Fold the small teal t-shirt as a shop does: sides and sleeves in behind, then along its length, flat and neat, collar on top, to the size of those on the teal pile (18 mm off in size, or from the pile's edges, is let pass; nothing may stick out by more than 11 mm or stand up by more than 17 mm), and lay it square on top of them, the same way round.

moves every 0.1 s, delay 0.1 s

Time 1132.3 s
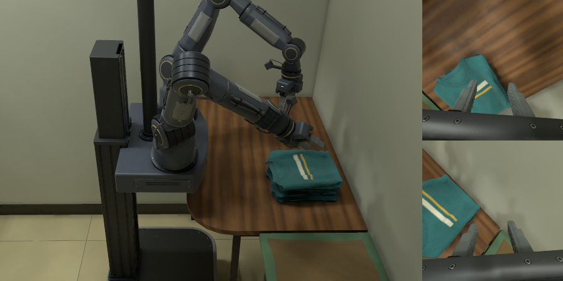C534 R589714570575562522561447442048e490630527 L575721638500600497559502581057e512625669

R496507501490485501500 L497506499500494500500
R496506501491486500500 L497505500500494500500e500501492
R496505500491486500500 L497505500501494500500e499501492
R495507499491486501500 L496505499501494500500
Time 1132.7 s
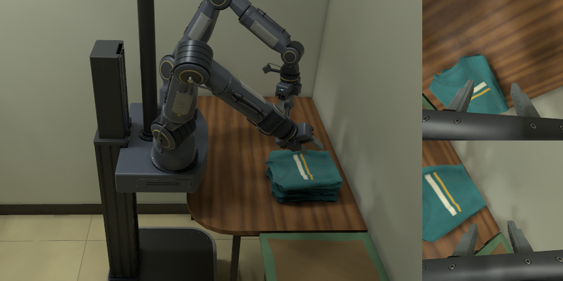C534 R588717571569566528572441463048e491626534 L574724638500600498552502586060e512625667

R495507501491485501500 L496505500500494500500
R495508500490485501500 L497506500500494500500
R495507501490484501500 L498506500500494500500
R495507501491485501500 L498505499500494500500
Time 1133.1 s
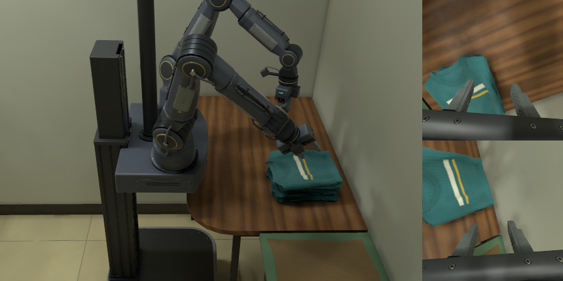C534 R586720571561572533578439488048e494624539 L573727638500600498544501590060e512625665

R495507501491485501500 L497504499500494500500
R496506501491485501500 L497504499500495500500
R495507502490484501500 L497505498500495500500
R495507503491484501500 L497505498500494500500
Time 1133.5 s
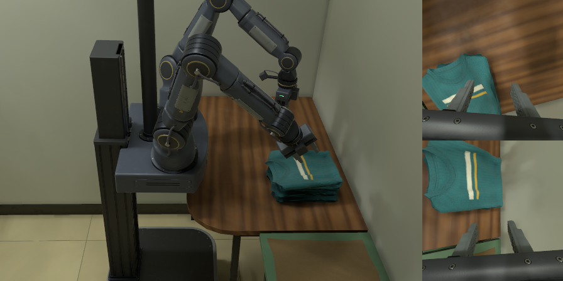C534 R585723571552578536579441514048e497625540 L572729637500600498537501593060e513626663

R495506503491484501500 L497505498500494500500
R495506503491485501500 L498504499500495500500
R495507503491485502500 L498504498500495500500
R495507503491484502500 L498505498500495500500
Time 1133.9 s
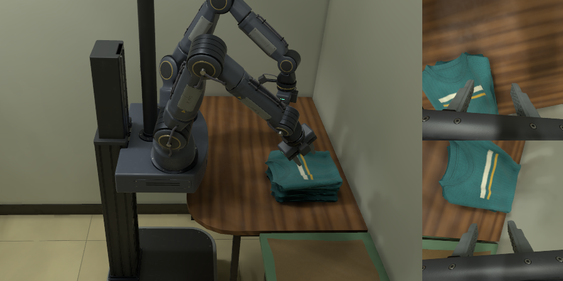C534 R583726572541583536574446540048e500625541 L572731636500600499529501596060e513626662

R495506503491484501500 L498505497500495500500
R495506503492484501500 L498504497500495500500
R495506503492484502500 L498504497500495500500
R494507503491485502500 L498505497500495500500
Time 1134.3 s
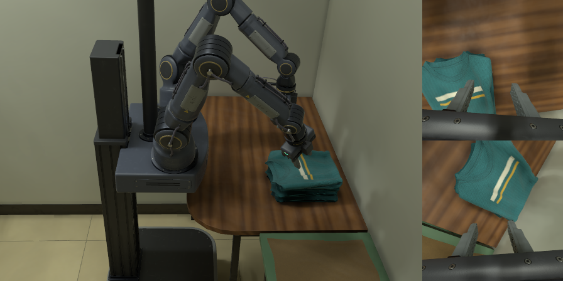C534 R581729573531589534564454562048e504626543 L571733635500600499522501598060e514627660

R495507504491485502500 L498505497500495500500
R495507504491484502500 L498504497500495500500
R494507504491484502500 L498504497500495500500
R494506504491484502500 L498504497500495499500
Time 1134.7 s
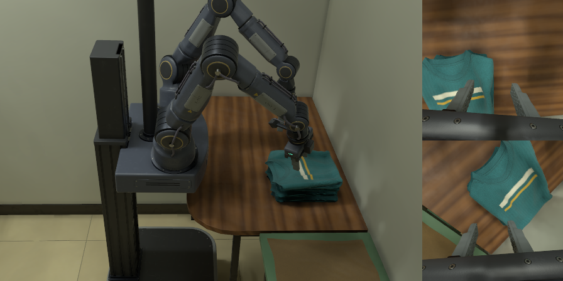C534 R580733574520594528549465580048e508627545 L571735633500600499514501599060e514628657

R494506503491485502500 L498504498501495499500
R495506503492485502500 L498504497501495500500
R495507504491484503500 L499504496500495500500
R495507504491484503500 L499505497500496500500
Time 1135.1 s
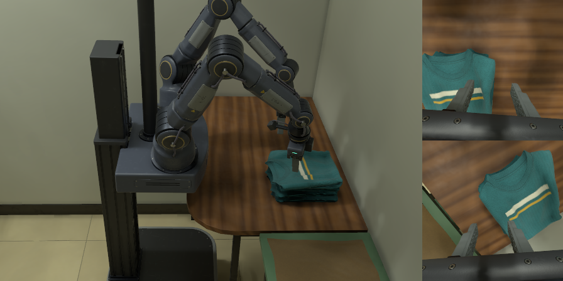C534 R578736575511597520530477593048e512628548 L570737632500600500507500600060e514628655

R495507504491485502500 L498505498500496500500
R494506504491485502500 L498504497500496500500
R495505504491486503500 L499503497500496500500
R496505503491487503500 L499503497500496500500
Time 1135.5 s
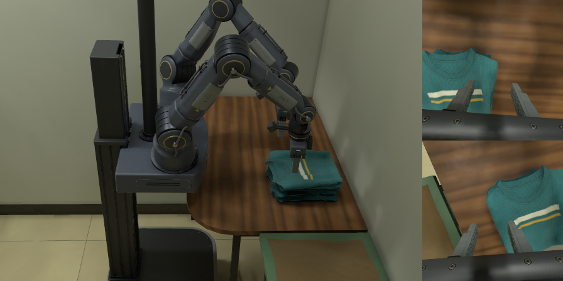C534 R576739577504600509509491599048e517629551 L570739630500600500501500600060e515629653

R497504502493491502500
R497502502496494501500 L499501499
R498500501498497500500 L499500500500499500500
hold
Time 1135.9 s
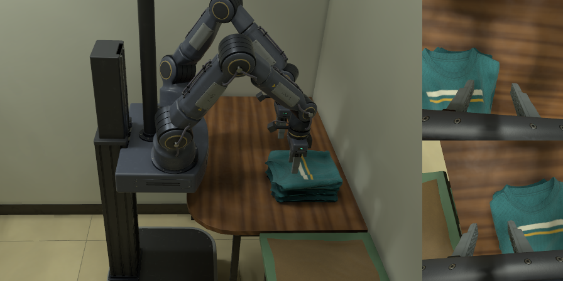C534 R575740578500600501498499600048e520630555 L570740629500600500498500600060e515630651

hold
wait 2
R498502501 L499502501
R498505501499501500500 L498505501
R498511500 L498511500
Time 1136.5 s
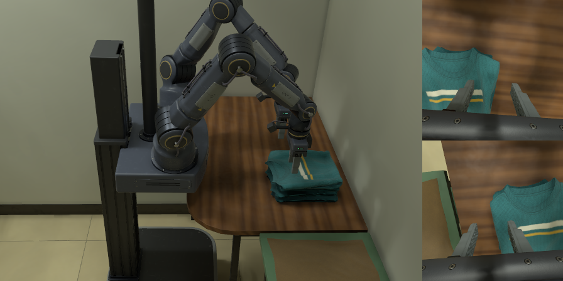C534 R575741578500600501497499600048e520630555 L570741629500600500497500600060e516630651

R498516500 L498516500
R498522500 L498521501
R498526500 L498525501
R498527500 L498526500
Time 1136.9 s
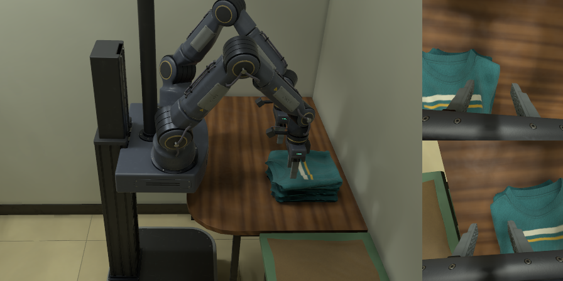C534 R575747578500600500498500600048e524632557 L570747629500600500497500600060e519632649

R498525500 L498525500
R497522500 L498522501
R498519500 L498520501
R498513500 L499513500
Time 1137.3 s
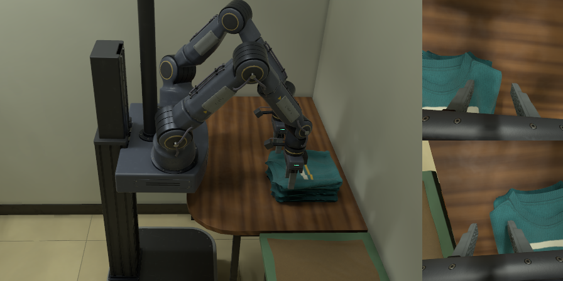C534 R574758577500600500498500600048e531637559 L570758629500600500497500600060e524638646

R498508501 L499508500
R499503501
hold
hold
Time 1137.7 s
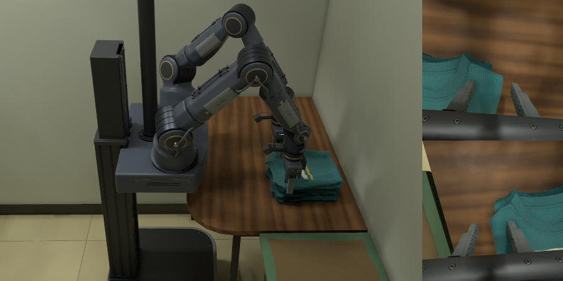C534 R574762577500600500498500600048e533639559 L570762629500600500497500600060e526640645

hold
hold
hold
hold
hold
hold
hold
L499500501
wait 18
R499500500 L499500500
hold
R499501500 L499501500
hold
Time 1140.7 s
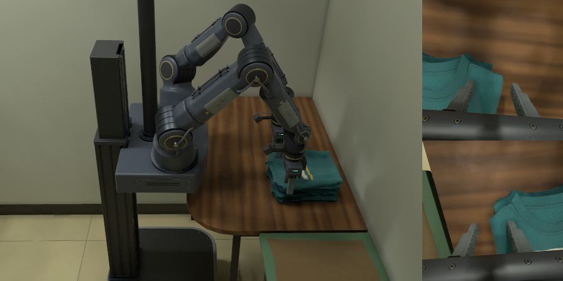C534 R574763577500600500498500600048e533639559 L570762629500600500497500600060e526640645

R499501501 L499501501
hold
R499500501
R499500500 L499500500
L499501500
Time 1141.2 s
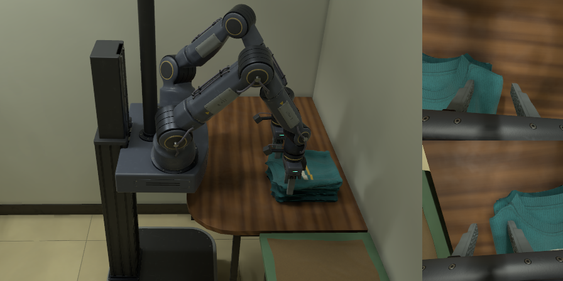C534 R574763578500600500498500600048e534639560 L569763629500600500497500600060e527640645

R499501500
L499501501
R499500501
hold
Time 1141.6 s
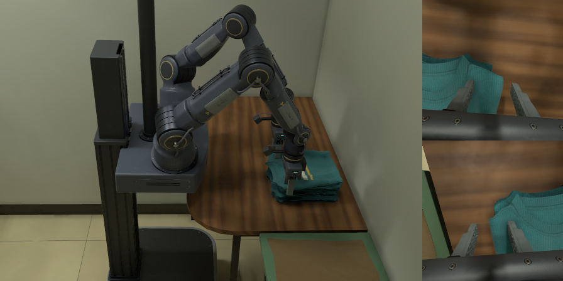C534 R574764577500600500498500600048e534640560 L569763629500600500497500600060e527641645

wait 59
R499500500 L499500500
R499501500501499500500 L499501500500500499500
L499502500
R499501501 L499502501
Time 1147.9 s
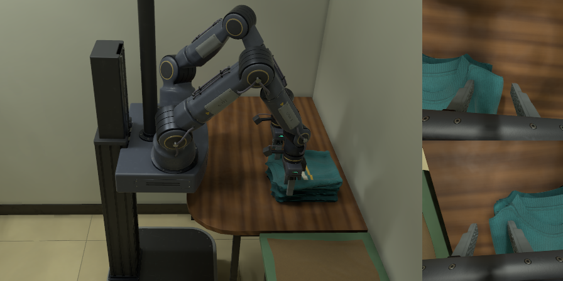C534 R574764577500600500497499600048e534640559 L569764629501600500497500600060e527641645

L499502501
hold
R499500500 L499501500
hold
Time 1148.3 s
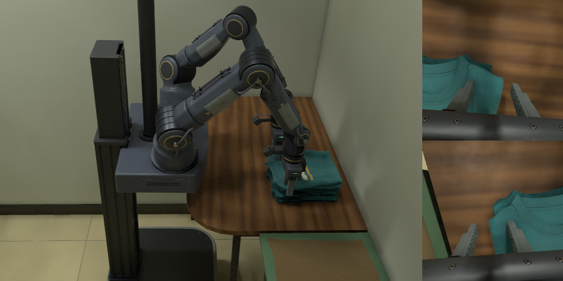C534 R574765578500600501497499600048e534640559 L569765629501600500497500600060e527641645

hold
L499499501500500500496
L499499500
hold
L499500499
hold
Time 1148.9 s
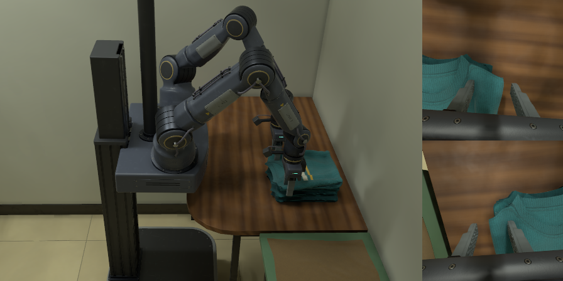C534 R574765577500600501497499600048e535640559 L569765629501600500497500600056e527641645

L499500499500500500496
hold
hold
L499500500500500500496
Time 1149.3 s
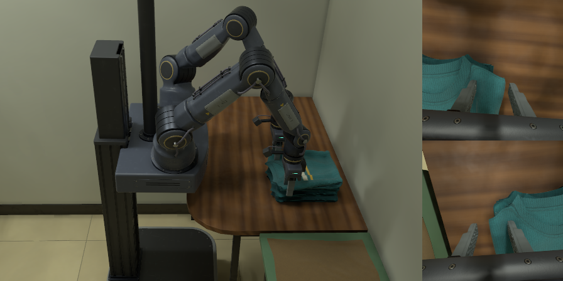C534 R574765577500600501497499600048e535640559 L569765629500600500497500600052e527642644

L499500499
hold
L499499499
R499499501500500500496 L499499499500500500496
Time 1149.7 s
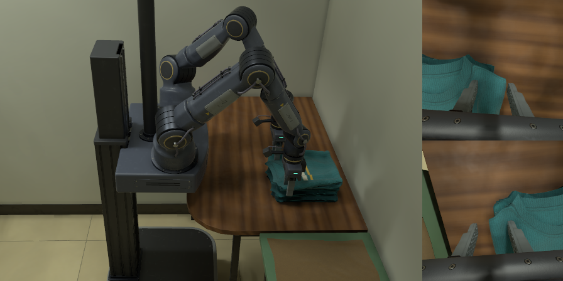C534 R574765577500600501497499600048e535640559 L569765628500600500497500600048e527642644

hold
L499500500
R499500501
hold
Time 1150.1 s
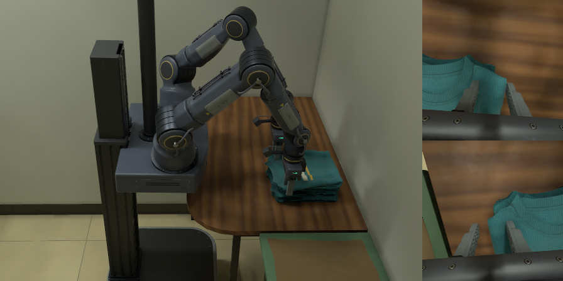C534 R574765578500600501497499600044e535640559 L569765628500600500497500600044e527642644

hold
L499500500
R499499501
R499499501499500500496 L499500499500500500496
R499499502
L499499499
hold
